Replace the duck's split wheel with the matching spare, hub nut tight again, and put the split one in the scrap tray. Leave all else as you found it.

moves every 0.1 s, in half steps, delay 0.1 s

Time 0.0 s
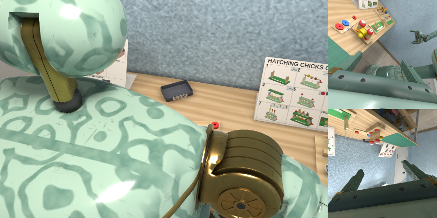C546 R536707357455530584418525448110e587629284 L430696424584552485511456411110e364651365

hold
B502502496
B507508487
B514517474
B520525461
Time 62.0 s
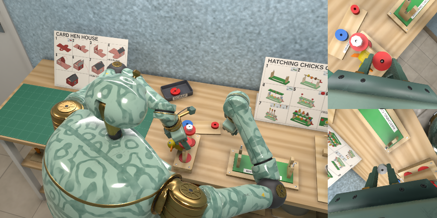C546 R556730443516594530434533432025e568713367 L508746440535593508521500402050e440694490

L499520498
L500520500
L500510500
hold
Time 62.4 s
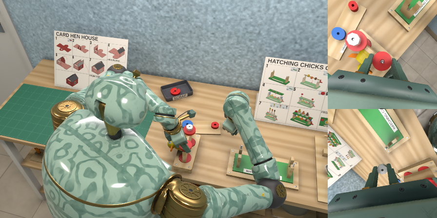C546 R556730443516594530434533432025e568713367 L508750440535593508521500402050e440696490

hold
L500502500500500500518
hold
hold
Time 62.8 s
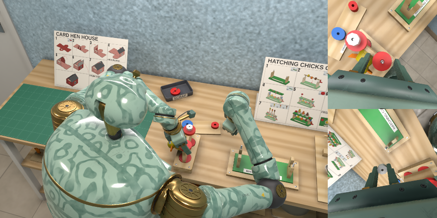C546 R556730443516594530434533432025e568713367 L508750440535593508521500402068e440696490

hold
L499494498
L499476498
L497456502
L481448522
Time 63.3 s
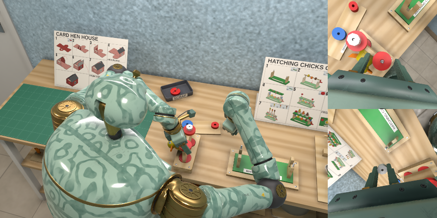C546 R556730443516594530434533432025e568713367 L508748440535593508521500402068e440695490

R494498499498498501500 L462450544499500503500
R473500499494494502500 L446464564
R448502498491490504500 L438480574499500503500
R422502493486486504500 L433488577499500503500
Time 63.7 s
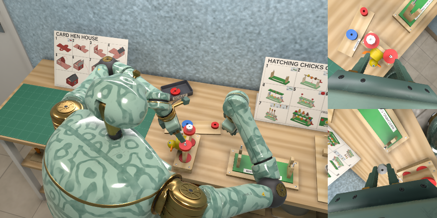C546 R552730443514595528436530430025e568711369 L499738451534594507521500402068e423688496

R405502493482482505500 L433488577499498503500
R395502492478480507500 L433488577500498504500
R392502491479480509500 L433488577500500504500
R392502491479478509500 L436488575
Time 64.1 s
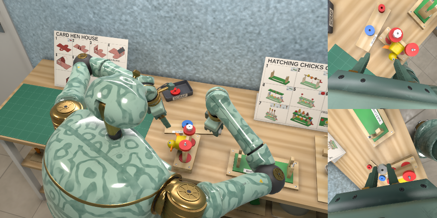C546 R535731442509598518444520420025e567705376 L486736466532594507522500402068e405686497

R395502492479478509500 L439490571499500503500
R412500493483482506500 L452492558
R432500494487488506500e468492540 L465494542
R456500495492492505500 L483496521
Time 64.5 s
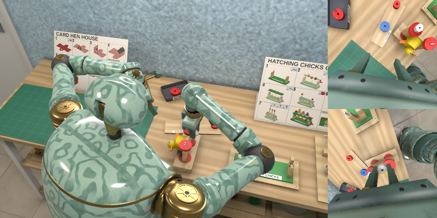C546 R513731440502600504456505410025e561698389 L473734481531595506522499402068e386684493

R475500497495494503500
R489500498
R497500499500500500500
hold
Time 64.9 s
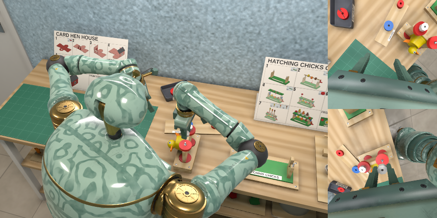C546 R506732440499600500460500408025e557698392 L471733484531595507522500402068e383683492

hold
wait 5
R497522499
R496544500
R496548500
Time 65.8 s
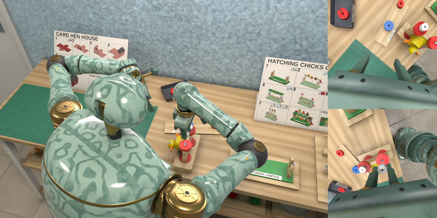C546 R506735440500600500460500408025e556703392 L471733484531595507522500402068e383683492

R496540500
R497530499
R500522500
R502520499
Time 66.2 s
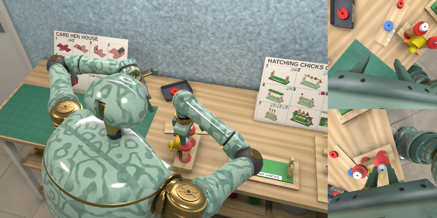C546 R505743440500600500460500408025e554709390 L471733484531595507522500402068e383683492

R500516500
R499510498
hold
hold
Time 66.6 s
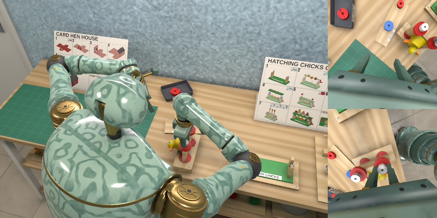C546 R505746440500600500460500408025e554711390 L471733484531595507522500402068e383683492

R499502498500542500500e504494502
R499502498500582500500
R499502498500602500500
R499502498500610500500e513468501
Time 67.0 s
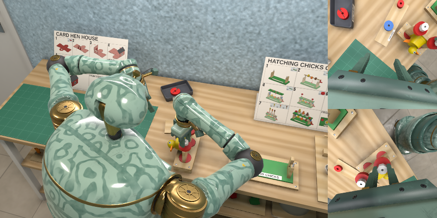C546 R505746440500600500428500431025e555709390 L471733484531595507522500402068e383683492

R499502498500612500500
R499502498500612500500
R499502498500612500500
R499502498501612502500e508470502
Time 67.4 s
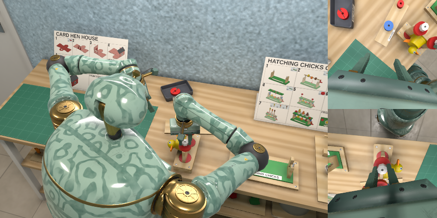C546 R505746440500600500401500517025e558698391 L471733484531595507522500402068e383683492

R499502498501612502500
R499502498500612500500
R499502498500612500500e504468502
R499502498500612500500
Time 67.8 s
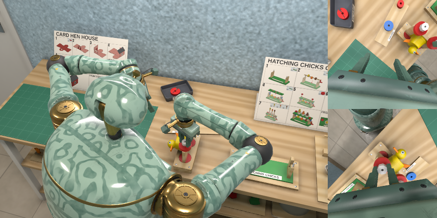C546 R506746440500600500446500584025e560691392 L471733484531595507522500402068e383683492

R499502498501612502500
R497502499501612502500
R497502499500612500500
R497502499500612500500e499470503
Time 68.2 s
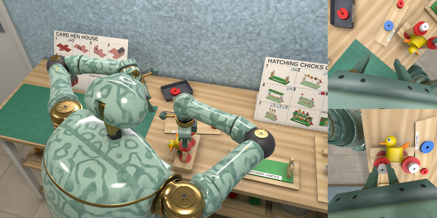C546 R506746440500600500526500596025e560683392 L471733484531595507522500402068e383683492

R499502498501612502500
R499502498501612502500
R497502499500612500500
R497502499500612500500
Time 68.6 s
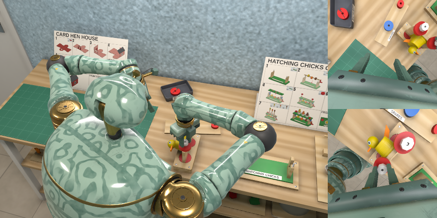C546 R506746440500600500584500554025e560678393 L471733484531595507522500402068e383683492

R499502498501612502500
R499502498501610502500
R497502499500612500500e491468504
R497502499500612500500
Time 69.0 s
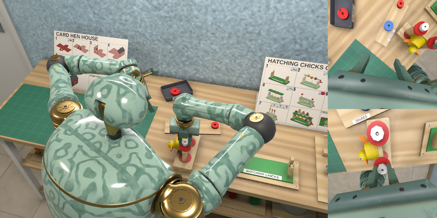C546 R506746440500600500593500464025e557667394 L471733484531595507522500402068e383683492

R497502499501610502500
R497502499501610502500
R497502499501606502500
R497502499501594502500
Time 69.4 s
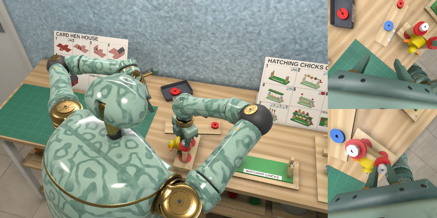C546 R506746440500600500537500407025e553659395 L471733484531595507522500402068e383683492

R497502499500556500500
R497500499500520500500
hold
hold
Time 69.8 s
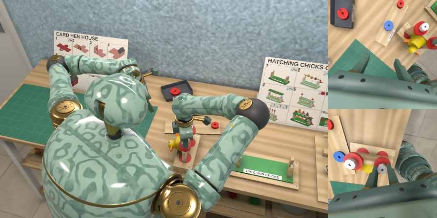C546 R506746440501600500512500401025e551656396 L471733484531595507522500402068e383683492

R499502498501498502513
hold
hold
R500498500500500500500
